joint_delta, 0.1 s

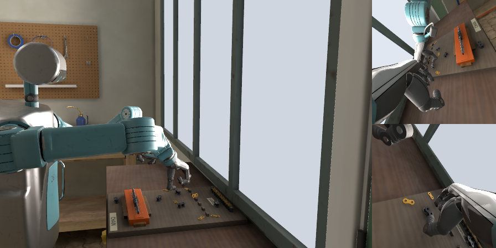R joints 106 2 -107 80 62 -51 63, 571 100 37, 3 2 -100, 86 50 4, 20, tips 17 22 107, 17 71 107, 6 43 74. L joints 49 53 -19 119 81 -88 -10, 466 240 102, 0 0 -100, -57 82 0, 15, tips 17 -25 106, 17 -68 108, 6 -43 74. Torso joints 234. Base. Camera 310 -1067 445, 24 96 -13, 97 -24 1

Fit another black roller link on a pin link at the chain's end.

R489499495499486504508493t501504500i501495500m500500500 L500500500500500500500501t500500500i500500500m500500501
